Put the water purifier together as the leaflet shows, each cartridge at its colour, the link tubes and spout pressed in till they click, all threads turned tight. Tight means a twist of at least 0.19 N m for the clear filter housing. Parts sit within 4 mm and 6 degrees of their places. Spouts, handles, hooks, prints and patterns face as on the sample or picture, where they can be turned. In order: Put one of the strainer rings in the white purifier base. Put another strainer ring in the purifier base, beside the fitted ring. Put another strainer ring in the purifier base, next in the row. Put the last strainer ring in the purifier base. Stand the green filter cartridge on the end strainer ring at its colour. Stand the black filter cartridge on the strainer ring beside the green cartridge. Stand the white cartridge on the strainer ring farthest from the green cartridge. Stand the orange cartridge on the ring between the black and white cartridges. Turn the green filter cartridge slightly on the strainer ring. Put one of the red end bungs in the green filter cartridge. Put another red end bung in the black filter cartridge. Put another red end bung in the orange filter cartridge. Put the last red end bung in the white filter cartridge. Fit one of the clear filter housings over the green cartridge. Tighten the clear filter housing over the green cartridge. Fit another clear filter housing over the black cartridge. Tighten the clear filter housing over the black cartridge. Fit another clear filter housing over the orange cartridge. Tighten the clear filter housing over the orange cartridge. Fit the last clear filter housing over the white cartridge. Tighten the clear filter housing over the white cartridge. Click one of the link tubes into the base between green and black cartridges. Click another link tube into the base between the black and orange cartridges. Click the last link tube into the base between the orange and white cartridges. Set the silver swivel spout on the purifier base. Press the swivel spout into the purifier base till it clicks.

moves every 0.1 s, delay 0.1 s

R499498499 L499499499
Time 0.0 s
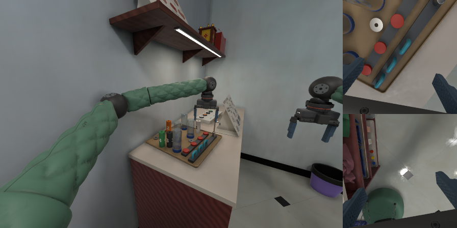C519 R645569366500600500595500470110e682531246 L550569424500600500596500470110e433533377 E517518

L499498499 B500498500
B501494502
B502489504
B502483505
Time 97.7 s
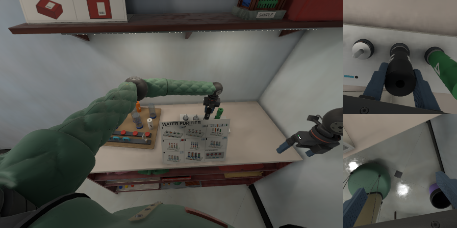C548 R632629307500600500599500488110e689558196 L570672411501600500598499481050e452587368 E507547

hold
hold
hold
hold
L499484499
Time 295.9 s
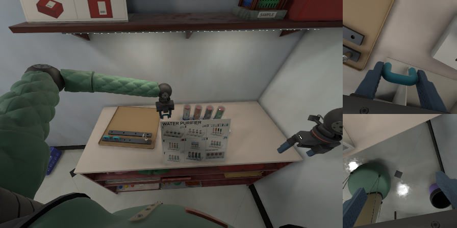C548 R633628308500600500599500488110e690559196 L493657387500600499598501519051e376566358 E507547

L553491506500496499500
L552492505500496499500e551505520
L552491505501495499500e552504518
L552491504501495500500e553504516
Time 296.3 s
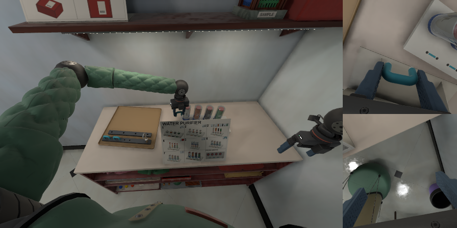C548 R633628307500600500599500488110e690559196 L517654390500600499597500525051e396567366 E507547

L553492502500496500500e555504514
L552491502500496499500e556503512
L553491502500496499500e557503510
L553492501500496500500
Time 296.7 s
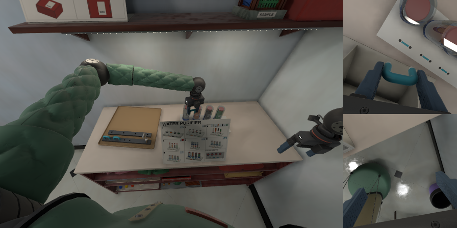C548 R632628307500600500599500488110e690559196 L540651391500600499595500531051e417567371 E507547

L554492500501496500500
L551493500501495499500e555504502
L552497500501495499500e557507499
L550503499500496499500e558510497
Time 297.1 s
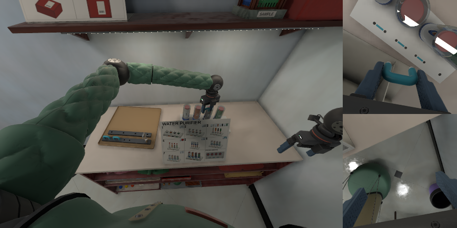C548 R632629307500600500599500488110e689558196 L563649392500600499592500538051e440569373 E507547

L542517496500497500500
L533529495
L523534495
L517535495501501499500e530524491
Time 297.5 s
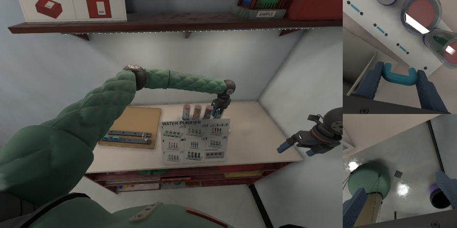C548 R632628307500600500599500488110e689558196 L578660390499600499591501541051e456576370 E507547

L513534495501502499500e526522491
L510531495500504499500e524521491
L504531496500505500500
L500531497500506500500
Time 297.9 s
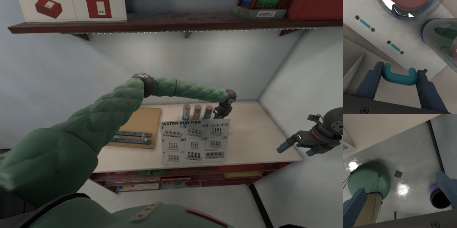C548 R632628307500600500599500488110e689558196 L583675389500600499593501536051e463584367 E507547

L496528501500507500500
L495522505501508499500
L494514504501508499500
L494506502500508500500
